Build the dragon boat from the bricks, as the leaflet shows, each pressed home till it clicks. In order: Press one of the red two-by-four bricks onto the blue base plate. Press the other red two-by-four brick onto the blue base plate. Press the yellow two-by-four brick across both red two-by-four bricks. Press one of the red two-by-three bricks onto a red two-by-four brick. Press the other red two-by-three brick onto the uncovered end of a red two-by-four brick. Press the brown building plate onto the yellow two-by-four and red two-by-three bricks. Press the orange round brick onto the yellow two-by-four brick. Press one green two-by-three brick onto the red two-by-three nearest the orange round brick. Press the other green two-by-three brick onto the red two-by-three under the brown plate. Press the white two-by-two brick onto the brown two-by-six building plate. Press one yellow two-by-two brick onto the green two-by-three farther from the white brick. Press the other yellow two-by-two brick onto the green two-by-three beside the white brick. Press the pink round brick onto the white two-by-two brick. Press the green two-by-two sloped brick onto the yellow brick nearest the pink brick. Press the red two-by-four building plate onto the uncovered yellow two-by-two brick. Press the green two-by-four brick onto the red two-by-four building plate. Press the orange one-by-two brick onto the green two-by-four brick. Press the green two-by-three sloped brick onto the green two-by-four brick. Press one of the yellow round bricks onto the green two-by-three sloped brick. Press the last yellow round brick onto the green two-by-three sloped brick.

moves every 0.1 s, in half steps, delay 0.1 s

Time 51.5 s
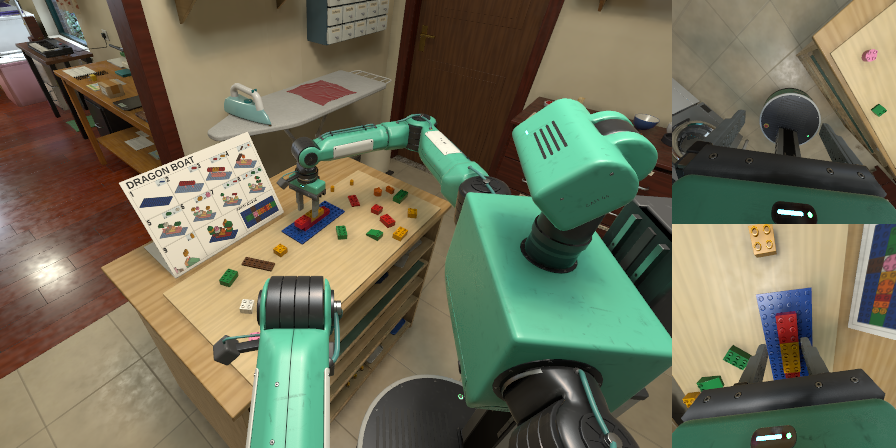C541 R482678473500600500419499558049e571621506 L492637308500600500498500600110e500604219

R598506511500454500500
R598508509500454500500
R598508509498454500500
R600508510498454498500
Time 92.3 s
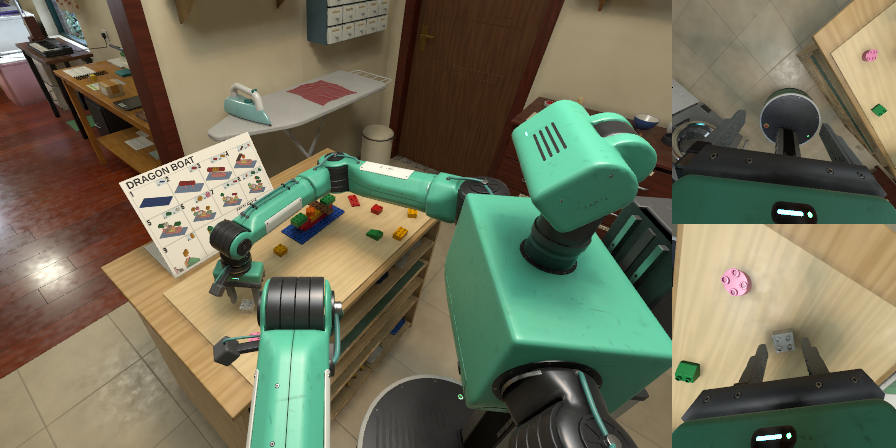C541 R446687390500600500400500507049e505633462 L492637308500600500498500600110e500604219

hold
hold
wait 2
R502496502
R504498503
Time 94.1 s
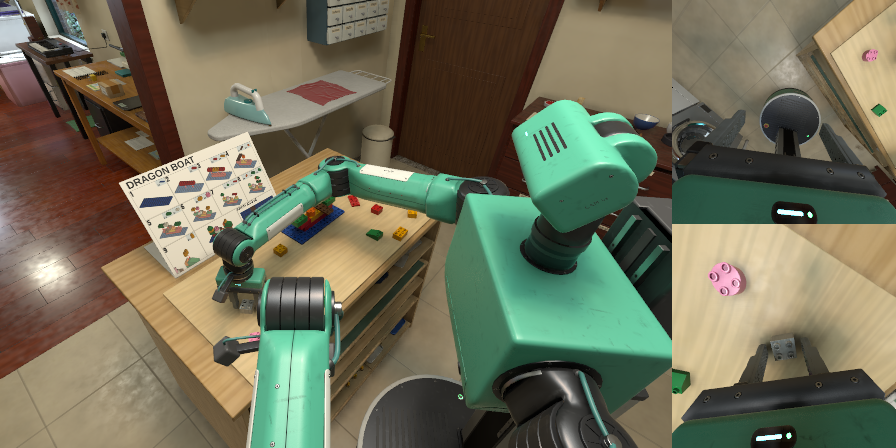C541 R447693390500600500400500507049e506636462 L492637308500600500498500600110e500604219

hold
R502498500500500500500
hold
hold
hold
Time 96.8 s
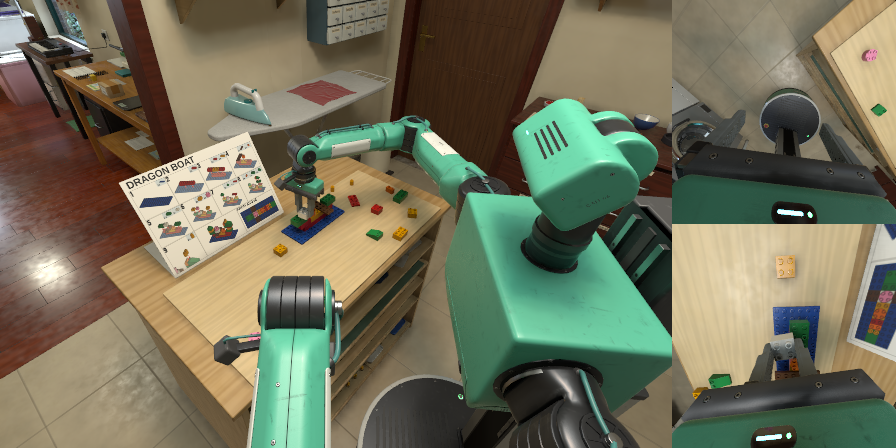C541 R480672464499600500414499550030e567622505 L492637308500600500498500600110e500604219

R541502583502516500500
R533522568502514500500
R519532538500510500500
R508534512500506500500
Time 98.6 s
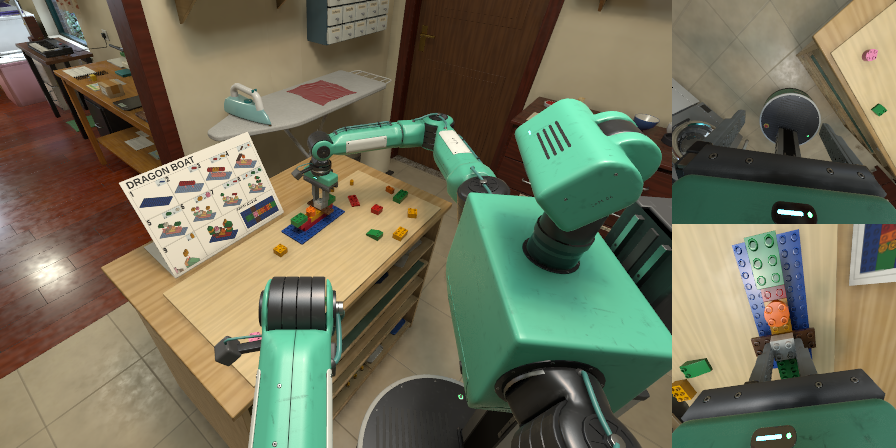C541 R492680488500600500423500564030e583621507 L492637308500600500498500600110e500604219

hold
R502508500
R504500501500500500515
R504500501500500500513
hold
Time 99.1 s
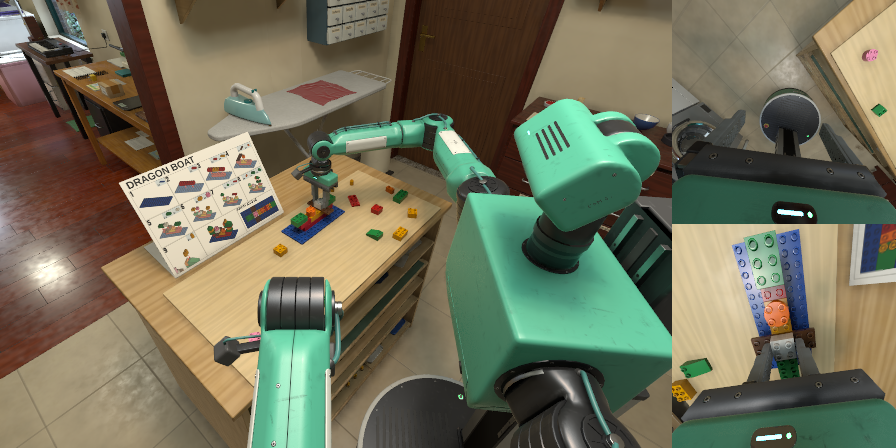C541 R492680488500600500423500564034e583622507 L492638308500600500498500600110e500604219

hold
R502492498
R500474498
R499456494500500500506
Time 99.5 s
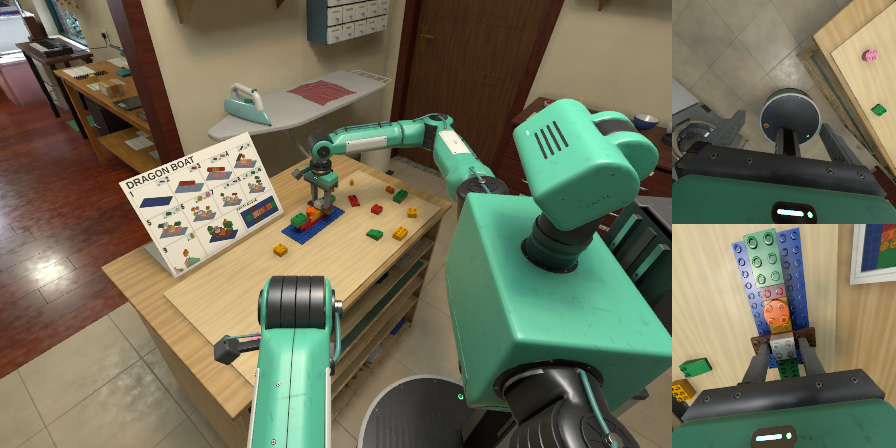C541 R492680488500600500423500563043e583621507 L492637308500600500498500600110e500604219

R487450475
R470456453
R458482433500498500500e434500495
R449506419e423504489
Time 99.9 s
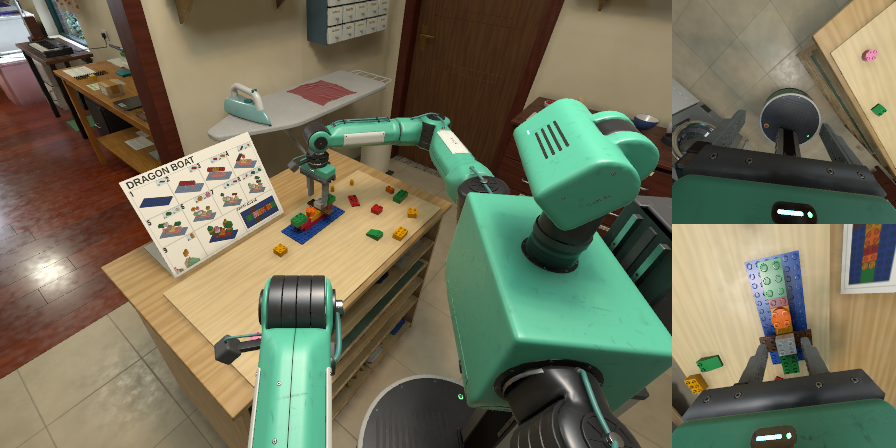C541 R488671483500600500423500563049e578621506 L492637308500600500498500600110e500604219

R445516416500498500500
R446520414
R446518414500498500500
R448520414
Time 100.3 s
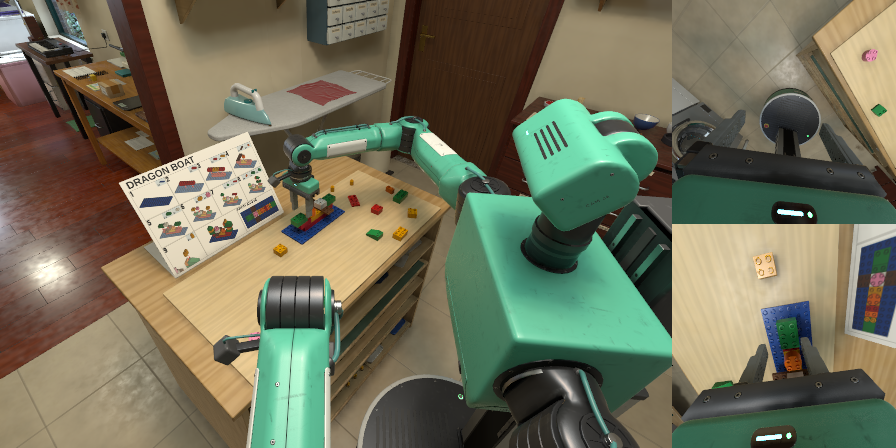C541 R476674465500600500422500562049e561623503 L492637308500600500498500600110e500604219

R449526417500498500500
R454534426
R471540451500498502500
R488542477
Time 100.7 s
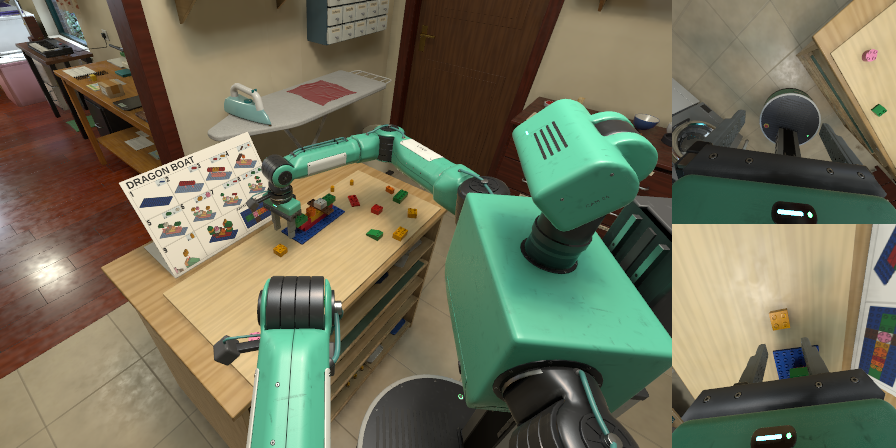C541 R464680447501600500421501561049e543628496 L492637308500600500498500600110e500604219

R499528494
R502510498
hold
R502498500
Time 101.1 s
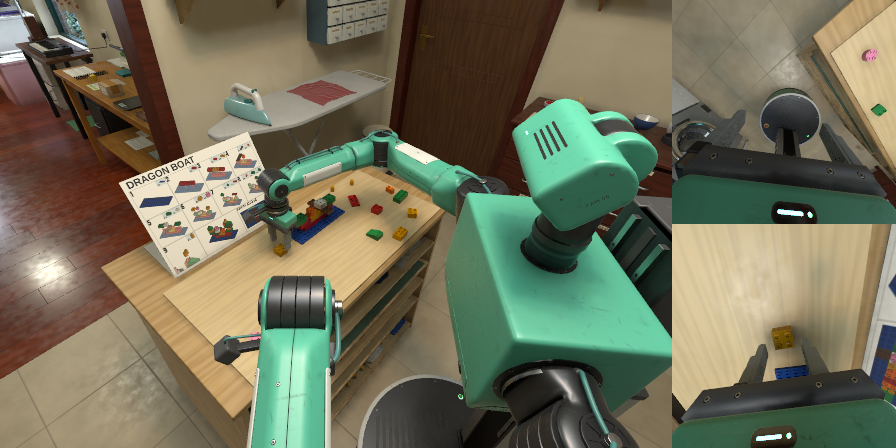C541 R462687444500600500421500561049e541631495 L492637308500600500498500600110e500604219

hold
hold
R502506500
R502516500
R502522498
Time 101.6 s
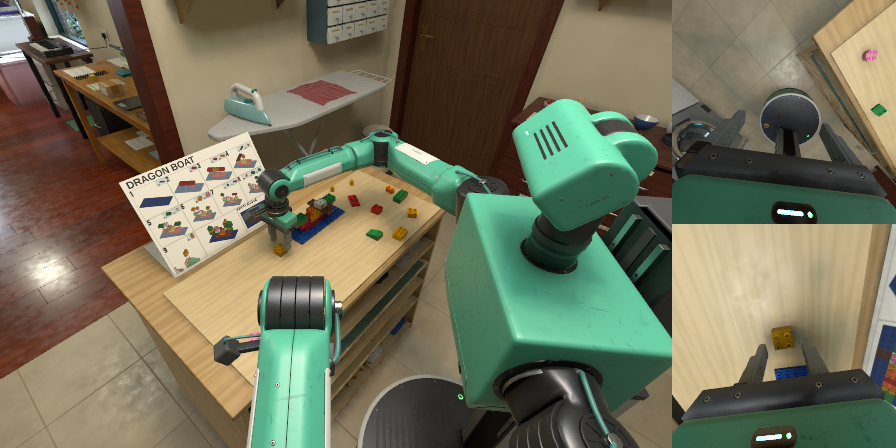C541 R462688445500600500421500561049e541631495 L492637308500600500498500600110e500604219

R500524498500498500500e495502497
R500518498
R502508498
hold
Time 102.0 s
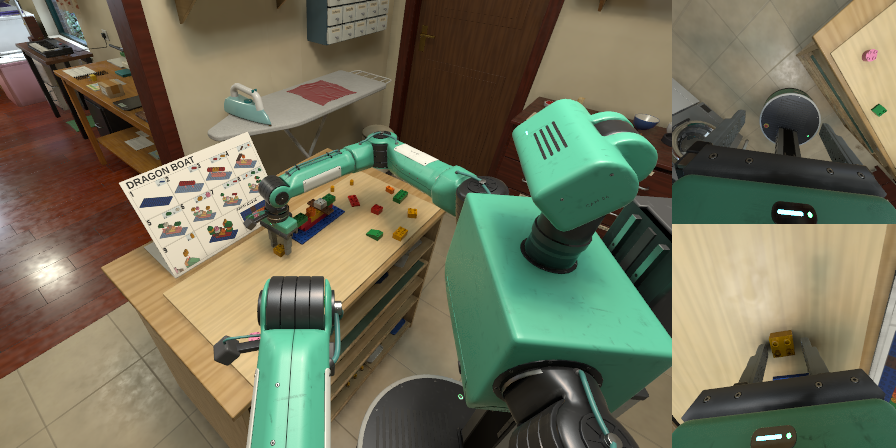C541 R462693445500600500420500560049e541632494 L492637308500600500498500600110e500604219

hold
R502498500500500500471
hold
hold
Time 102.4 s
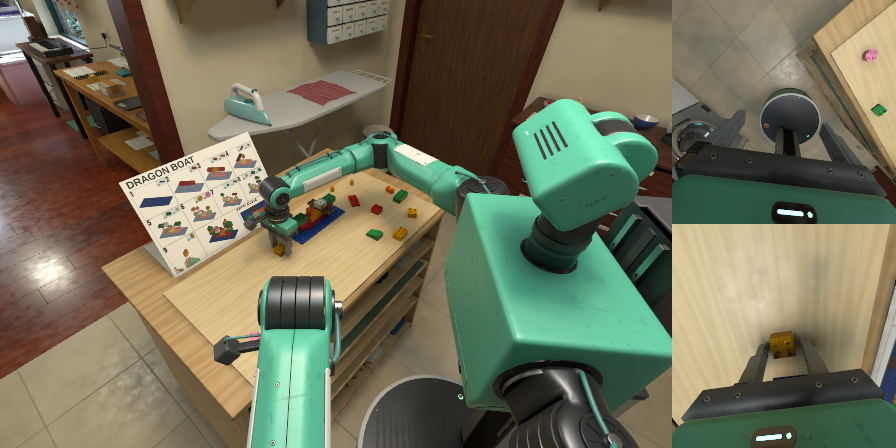C541 R462693445500600500420500560048e541632495 L492637308500600500498500600110e500604219

hold
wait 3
R500498498
R501498496
hold
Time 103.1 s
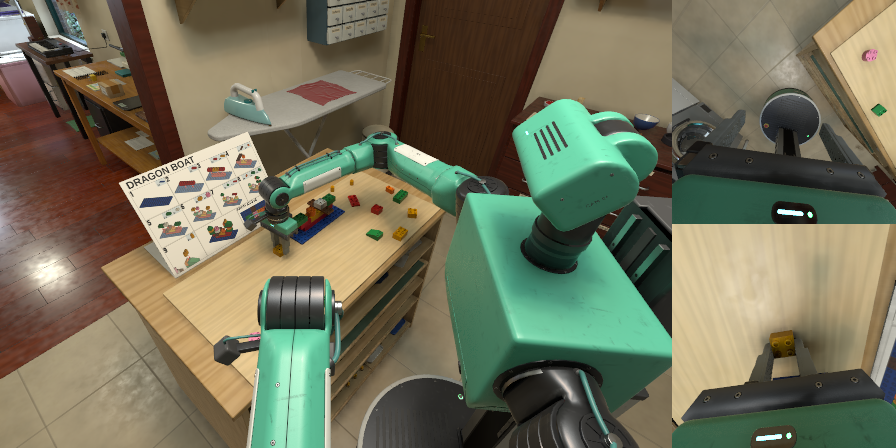C541 R462693444500600500420500560030e541632495 L492637308500600500498500600110e500604219

hold
hold
R504478503
R508458510
R518442530502502500500
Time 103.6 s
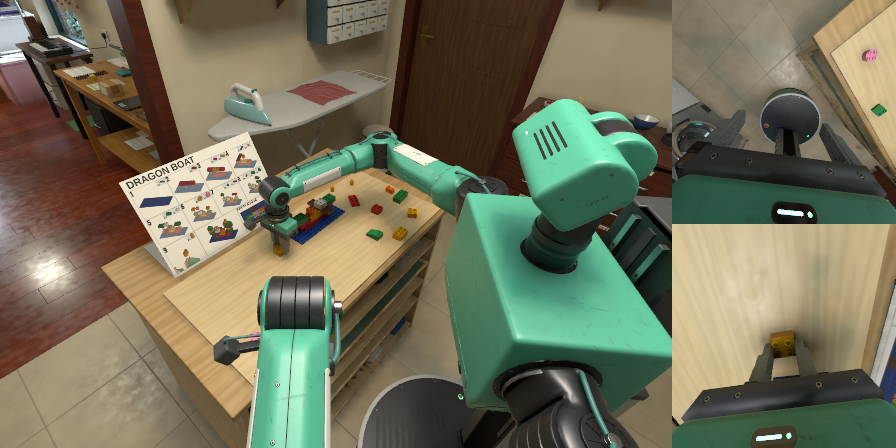C541 R462692445500600500420500560030e541631495 L492637308500600500498500600110e500604219

R530432553
R536430566500504500500
R538434567
R537448562500502500500
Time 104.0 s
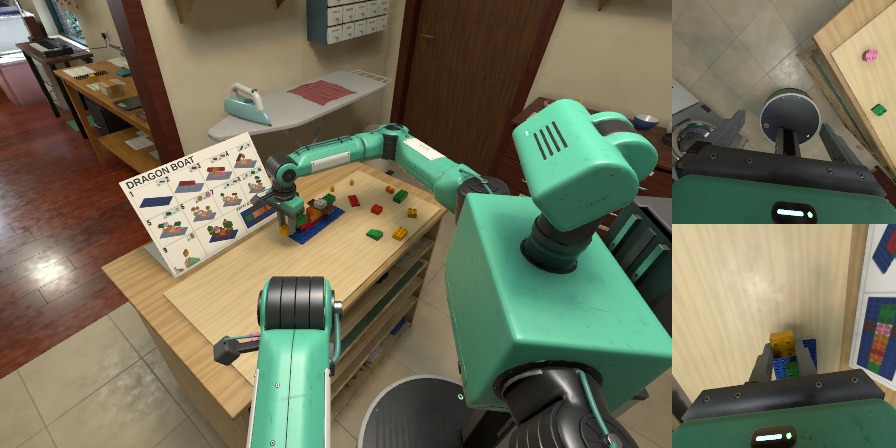C541 R468678455500600500421500562030e550626499 L492637308500600500498500600110e500604219

R532468555500502500500
R520498533
R508522510
R502526500
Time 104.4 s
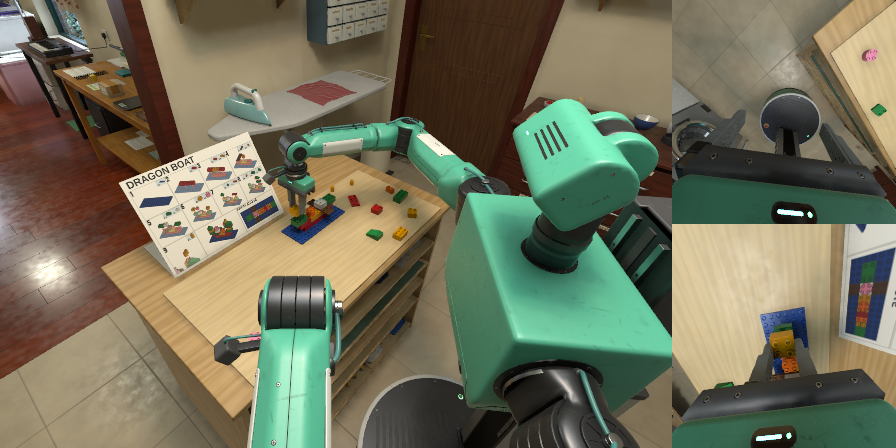C541 R475671466500600500422500563030e560624503 L492637308500600500498500600110e500604219

R500516498500502500500
R502510498
R502506498
hold
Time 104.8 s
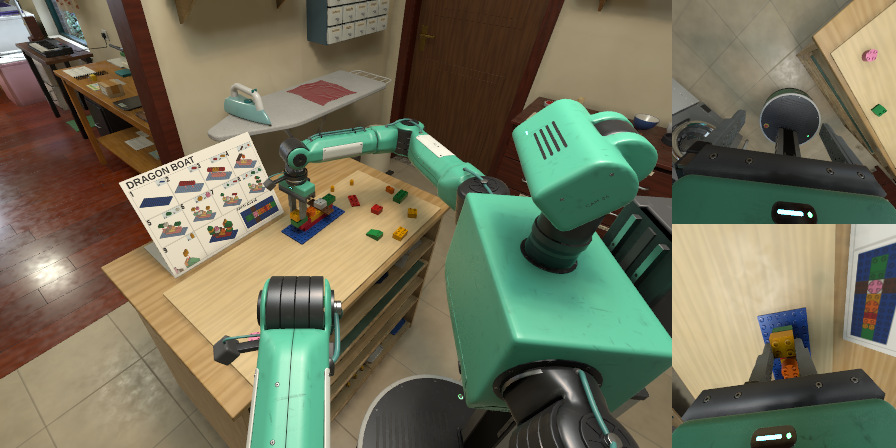C541 R475676467500600500423500563030e560625503 L492637308500600500498500600110e500604219

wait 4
R502500500
R502500502
hold
R502502502
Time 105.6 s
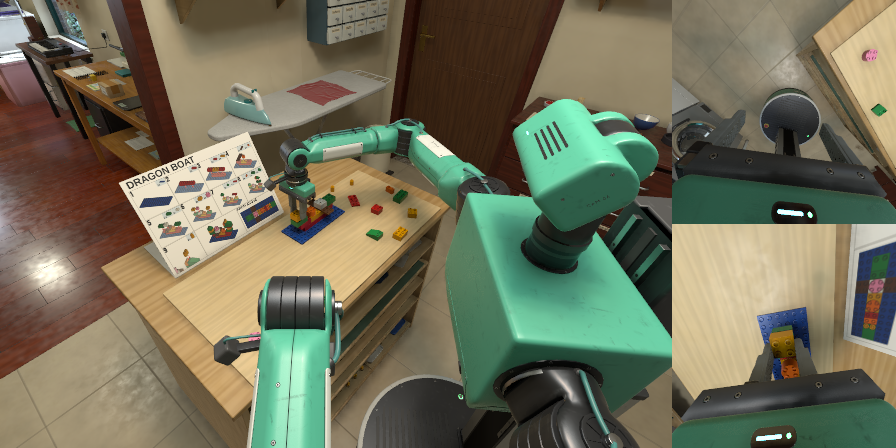C541 R475676467500600500423500563030e561625503 L492637308500600500498500600110e500604219

R504506503
R505512503
R505518505
R507520505
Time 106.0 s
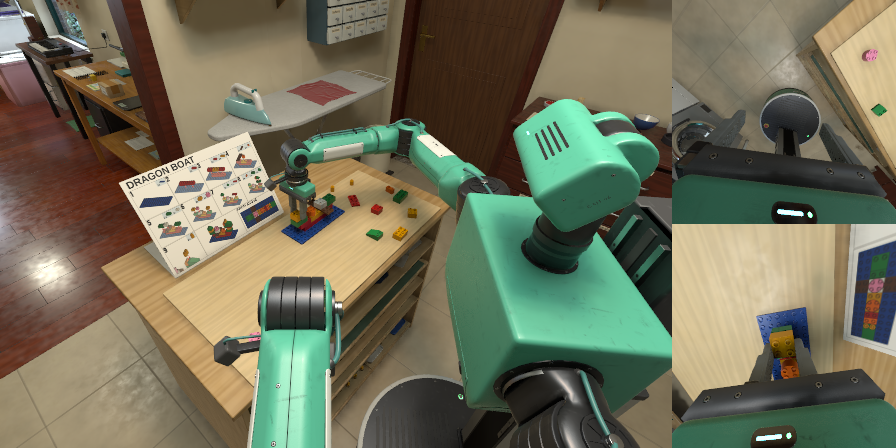C541 R475677467499600499423500563030e561625503 L492637308500600500498500600110e500604219

hold
R505518505
hold
hold
R505518505503500496500
